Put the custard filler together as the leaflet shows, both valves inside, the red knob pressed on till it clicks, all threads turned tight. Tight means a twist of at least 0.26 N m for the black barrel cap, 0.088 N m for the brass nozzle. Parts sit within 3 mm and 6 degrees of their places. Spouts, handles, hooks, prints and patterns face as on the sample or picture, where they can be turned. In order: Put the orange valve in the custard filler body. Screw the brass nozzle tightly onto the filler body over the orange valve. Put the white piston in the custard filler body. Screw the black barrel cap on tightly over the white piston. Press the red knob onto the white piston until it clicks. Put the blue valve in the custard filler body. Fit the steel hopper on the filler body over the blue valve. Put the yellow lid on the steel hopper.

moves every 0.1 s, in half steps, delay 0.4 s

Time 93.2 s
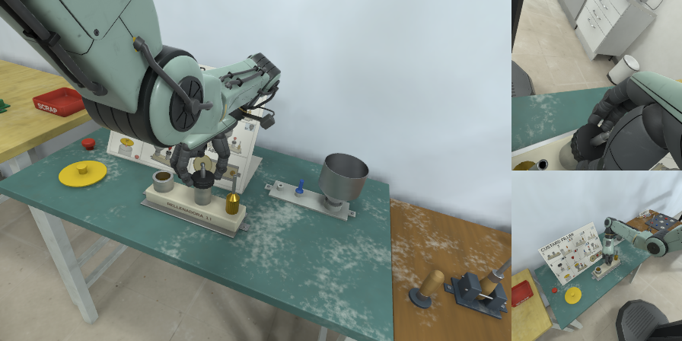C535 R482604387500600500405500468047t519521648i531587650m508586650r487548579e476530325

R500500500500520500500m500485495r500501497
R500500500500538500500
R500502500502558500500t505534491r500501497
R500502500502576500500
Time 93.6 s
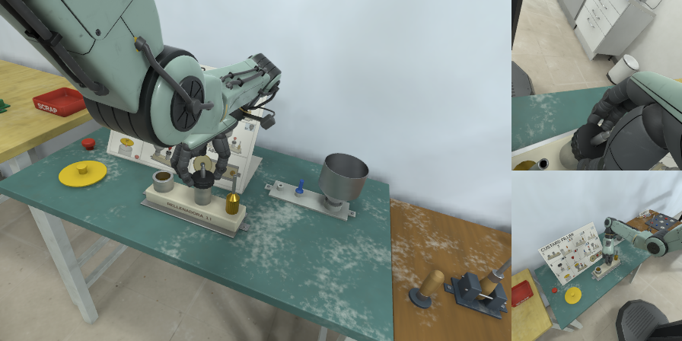C535 R482604387500600500405500470045t519522648i532587650m508586649r487548574e476530324

R502502500502588500500t506534491r500501497
R502502500500592500500
R500502500500590500500
R500502498502586500500r500501499
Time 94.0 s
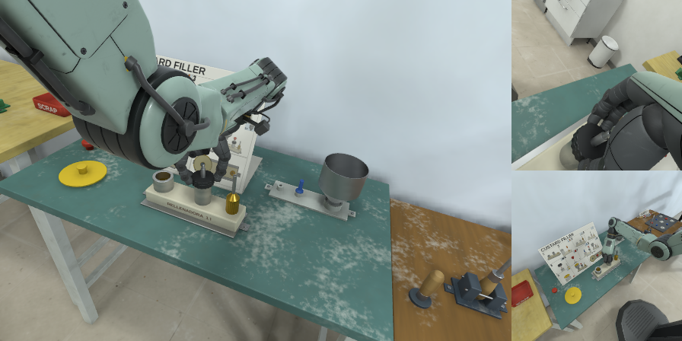C535 R482604387500600500400500504045t518522648i531586650m508586649r486550570e474536313

R500500498502580500500
R500502498502572498500
R500502498502566498500
R500500498502562498500
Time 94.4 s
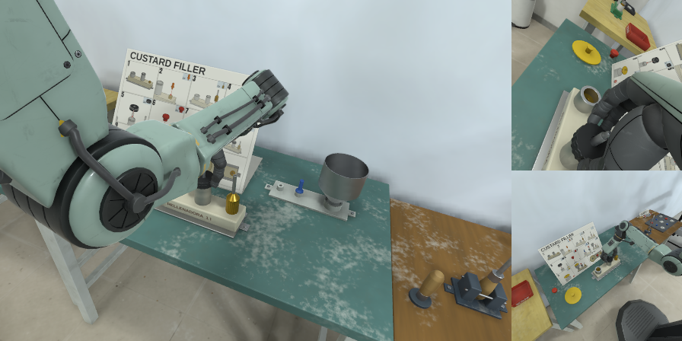C535 R483604388500600499426500567045t519522648i532587650m508586649r486550568e466543294

R500500498500558498500
R500502498500552500500
R500502498502550500500
R500500498500550498500
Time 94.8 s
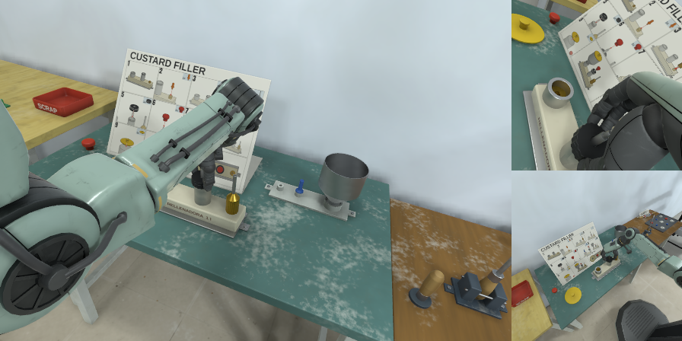C535 R483604388500600500466500594045t519522648i532587650m508586649r486551567e459545284

R498500498500550498500
R498500498500548498500
R500500498500548498500
R500500500500548498500t506533491i497481495
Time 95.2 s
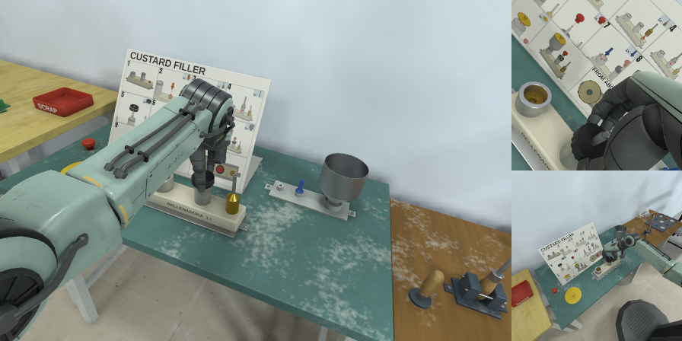C535 R483604387499600500512500599045t519523648i532587650m508586649r486551567e455546276

R498500500500550500500
R498500500500554500500
R498500500498554498500
R498500500498556498500
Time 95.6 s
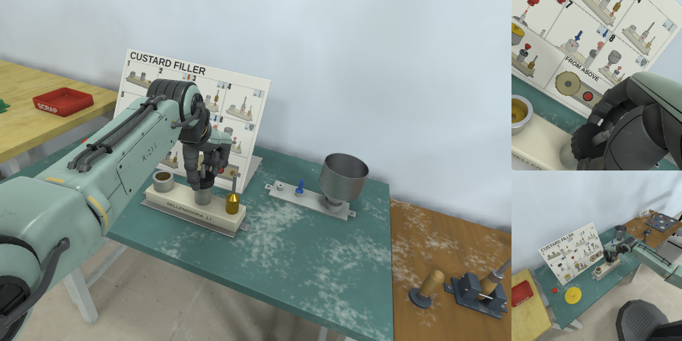C535 R483604387500600500544500590045t519523648i532587650m508586649r486551567e454546274

R498500500498564500500
R498502500498568500500
R498502500498572498500
R498500500498580500500
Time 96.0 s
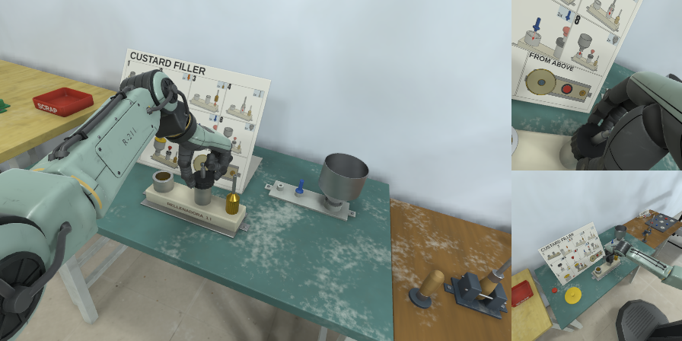C535 R483604387500600500575500566045t520523648i531587650m508586649r486551567e455546278

R498500502498584500500
R498502502498586500500
R498500502498584500500
R498500502496564501500
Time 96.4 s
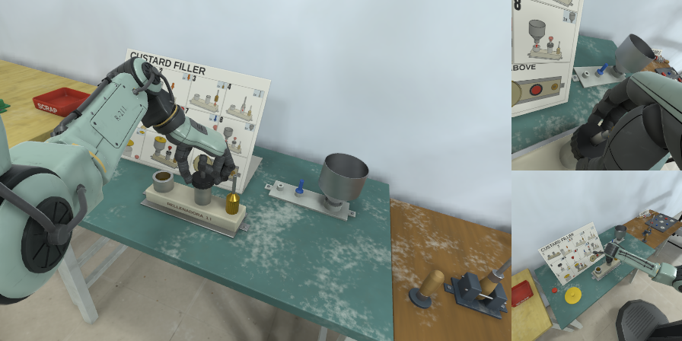C535 R483604387500600501598500520045t521523648i531587650m508586649r486551567e454545290

R500500502496540501500
R500500502498520500500
hold
hold
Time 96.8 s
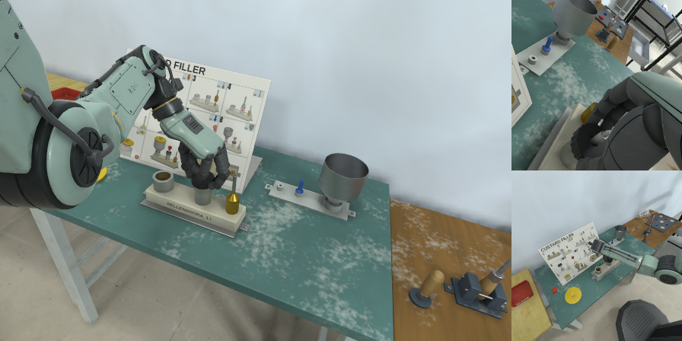C535 R483604387500600501590500456045t520523648i531587650m508586649r486551567e454540310

Rt503527494i498485497m499488497
R500500502500498500500t501511499i499494499m500495499
R500498502500494500500t500499500i500501500m501500500
R500496500500490500500m501500500
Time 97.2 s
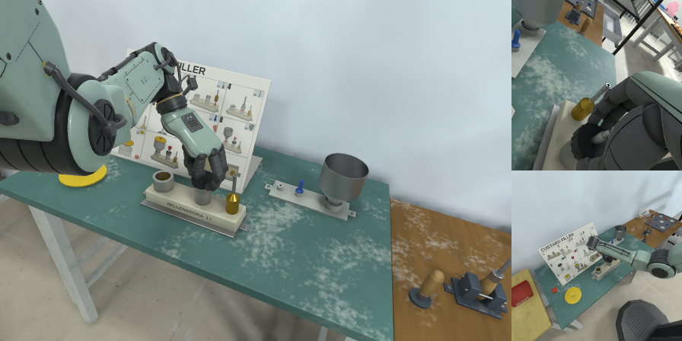C535 R483604387501600500580500440045t520522648i531587650m508586649r486551567e455537316

R500490500500480500500m500501500
R500484502500466500500t500500499i500501500
R500490502500442500500t500498500i500502500m500502499
R500498500500422500500t500495500i500506500m500506499r500499503
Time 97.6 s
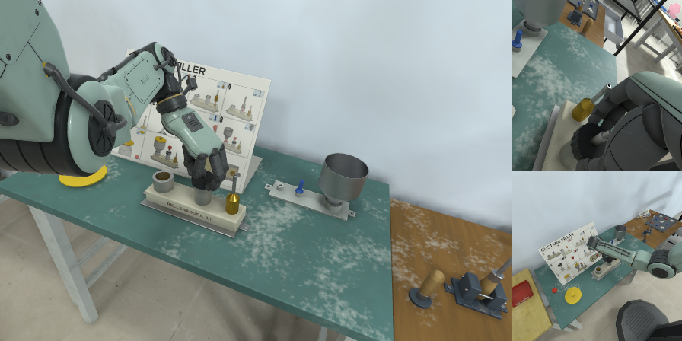C535 R483604387500600500582500442048t520520649i531589650m508587650r486551567e455537315

R500500498500416500500t499496501m500507500r500499506
R500500498500414500500t499499500m500505500r500499507
R500500498502418500500m500501500r500499507
R500500500502426500500r500499506
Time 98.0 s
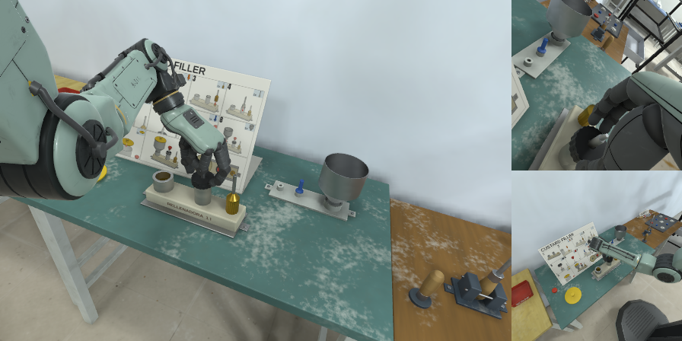C535 R483602387500600500597500474052t520519648i531591650m508589649r486551567e454542303

R500502500502430500500r500499504
R500502500502436500500
R500502498502444502500r500499501
R500500500500446502500
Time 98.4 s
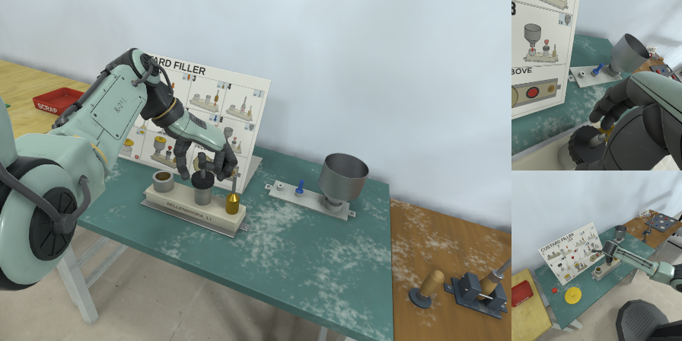C535 R483602387500600499595500530059t519517649i531595650m508595649r487550575e455545288

R500500500500448500500r500500501
R500502500502450500500
R500502500502450502500
R500500500500450502500
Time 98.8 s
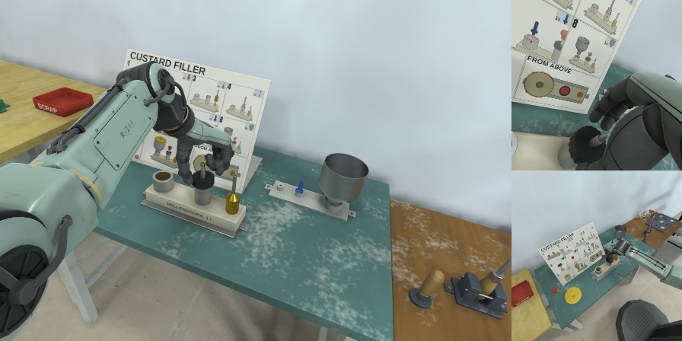C535 R483602387500600499566500575059t519517648i531595650m508595649r487548579e455546276

R502500500500450500500
R502500500500450500500
R500500500500450500500
R500500500500448500500
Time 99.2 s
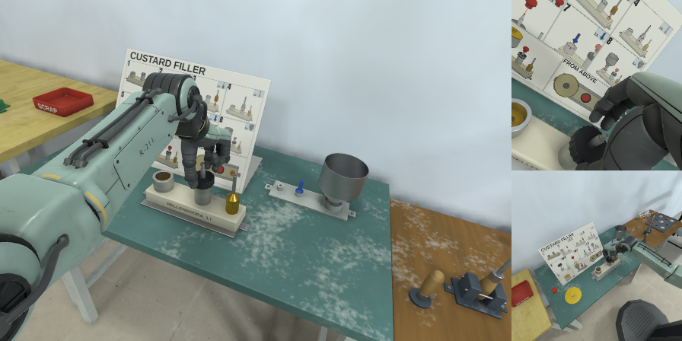C535 R483602388500600500531500595059t519517648i531595650m508595649r487548580e455546275

R500500498500446500500
R500500500498440500500
R500502500498436500500
R500500502498432500500
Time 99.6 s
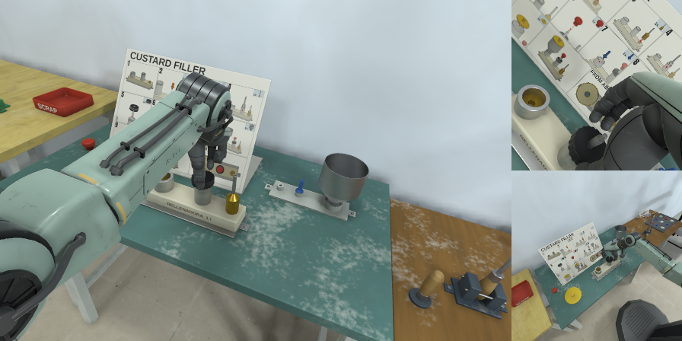C535 R483602388500600500498500600059t519517648i531595650m508595649r487548580e456546278

R500500500498426500500
R500500500498422500500
R500500500498416500500
R500500500498410500500
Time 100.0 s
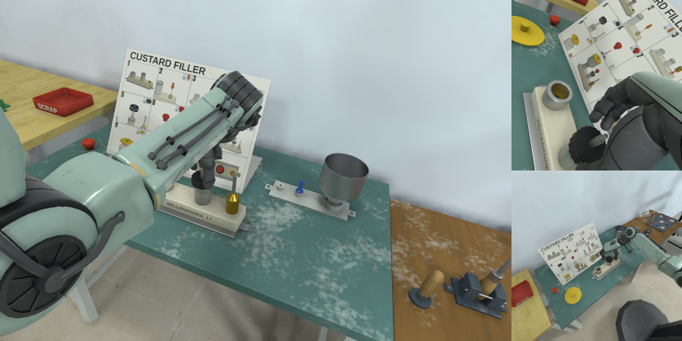C535 R483602387501600500448500585059t519517648i531595650m508595649r487548580e463544290

R500500500498408500500
R500500500498410500500t500501500i500498500
R500506500498428500500t500505500i500495500m500496500
R500512498498452498500i500495500
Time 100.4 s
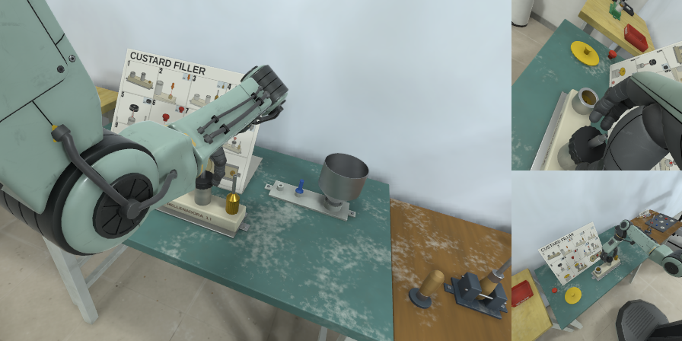C535 R483602387501600501412500547059t519517648i531595650m508595649r487548580e470541302

R498510498498470498500t500505500i500495500m500496500
R498506498498482498500t500499500i500494500m500496500
R500504498498492500500i500494500m500496500
Ri500499500m500496501
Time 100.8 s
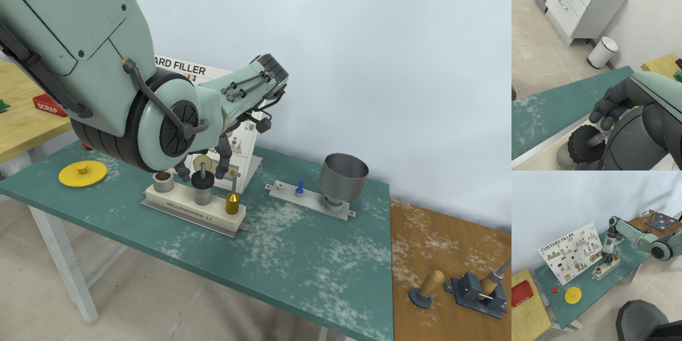C535 R483603388499600501402500480054t519520648i531592650m508593649r487548580e476532322

Rm500496500
Rm500499500
Rt501512499i499492499m500496499r500500498
R500500500500504498500t502524496i498486497m500490497r500500496
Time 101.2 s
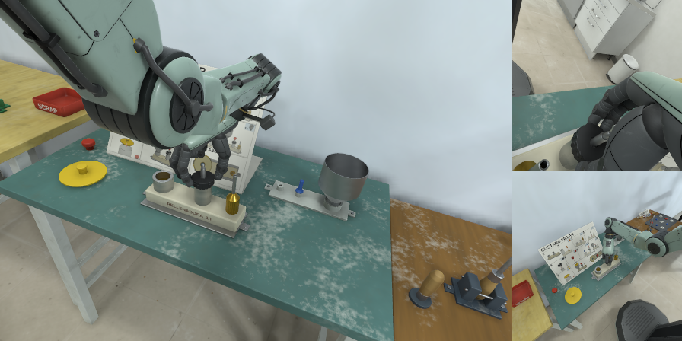C535 R482604387500600500405500468050t519519649i531587650m508588649r487548580e476530325

R500500500500512498500t503534492i498481495m499484494
R500502500500530500500r500500496
R500500500500548500500t504534492i498481496m499484495r500500497
R502500500502568500500r500500497
R502502502502584500500i498481495r500501497
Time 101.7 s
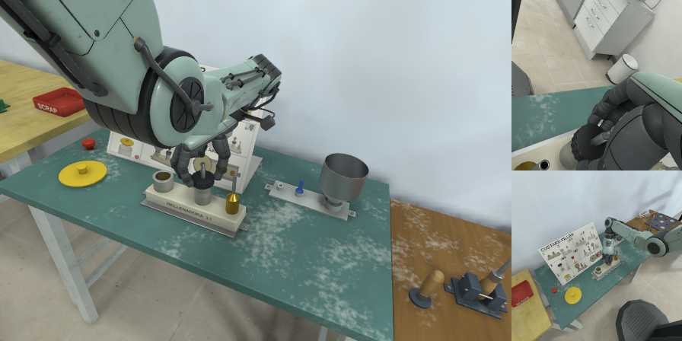C535 R482604387500600500404500471046t519521648i531586650m508586650r487549577e476531324

R502502500502590500500
R502502500502592500500r500501497
R502502500502588500500
R502502500502582500500r500501497
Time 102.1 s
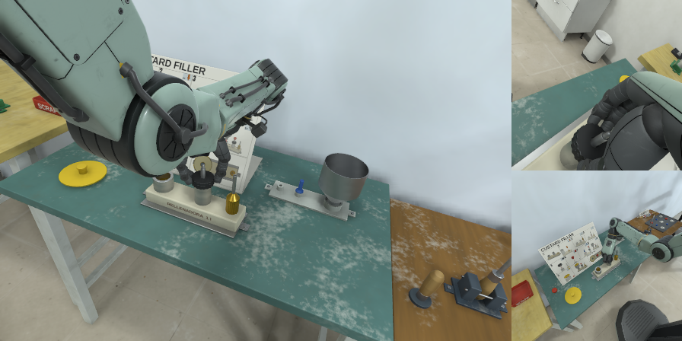C535 R482604387501600500400501505045t518522649i531586650m507585649r487549573e475535315

R502502498502578500500
R502500498500570500500
R500502498500562500500r500501499
R500502498502560498500
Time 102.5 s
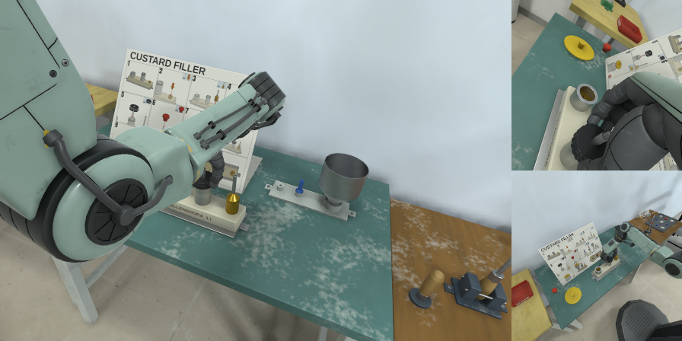C535 R483604388500600500431500573045t518521649i532585650m507585649r487550570e464544292

R500500498502556498500
R500500498500552498500
R500502498500550498500
R500502498502550500500
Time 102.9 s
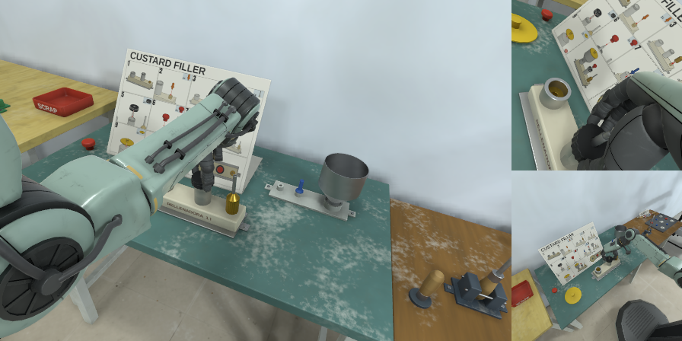C535 R483604388499600499477500597045t518521649i532585650m507585650r486551568e457546281

R500500498500548500500
R500500498500548498500t506534491i497481495
R500502498500548498500
R500500498500550498500
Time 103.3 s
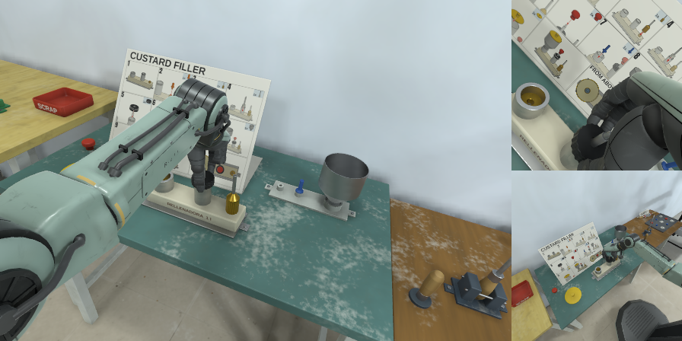C535 R483604388500600500517500599045t518521649i532585650m507585650r486552567e455546275

R498500498500552498500
R498502498500554500500
R498502498500556500500
R498500498498560500500
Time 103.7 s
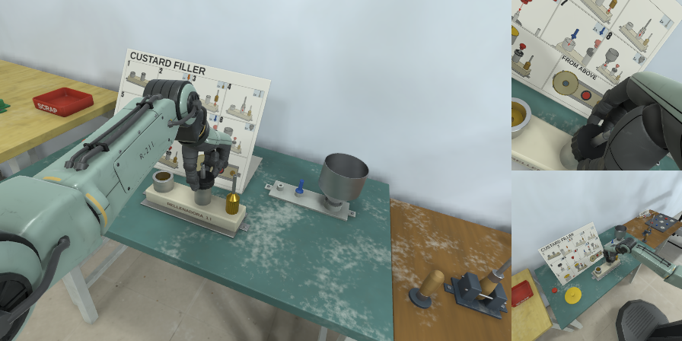C535 R483604388500600500547500588045t519522649i531586650m507585650r486552567e455546275

R498502498498566500500
R498502500498570498500
R498500500498576498500
R498502500498582500500
